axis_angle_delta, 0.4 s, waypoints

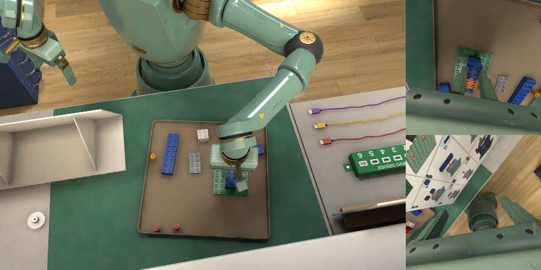R 475 -5 217, 0 0 -100, 0 -100 0, 110. L 443 525 87, 1 1 -100, 44 -90 0, 25. Base. Camera 790 671 978, -40 -27 -88, -52 86 -2

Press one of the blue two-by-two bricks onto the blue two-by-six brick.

right position: 0.0 0.0 0.0; rotation: -0.22 -0.98 0.05 0.1
left position: 0.0 0.0 -0.9; gripper: 0.0
base: 0.0 0.0 0.0
